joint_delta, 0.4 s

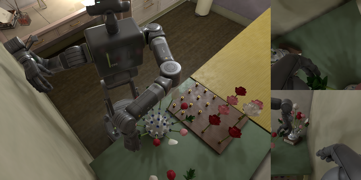R joints 137 142 -60 137 -49 101 -156, 95 -377 419, 26 44 -86, 96 -10 25, 96, tips 15 -12 123, 21 106 124, 4 106 125, -13 107 122, -28 104 102. L joints 96 -8 -92 59 82 -93 19, 478 -74 267, -24 55 -80, -66 52 55, 38, tips 15 -20 124, 24 -73 126, 7 -71 125, -10 -43 56, -22 -42 50. Torso joints 386. Base. Camera 734 -155 1092, -53 18 -83, 37 93 -3

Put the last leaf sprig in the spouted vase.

L487521493538490506519485t501493499i499505499m500502499r500500500l501501500 B500500500
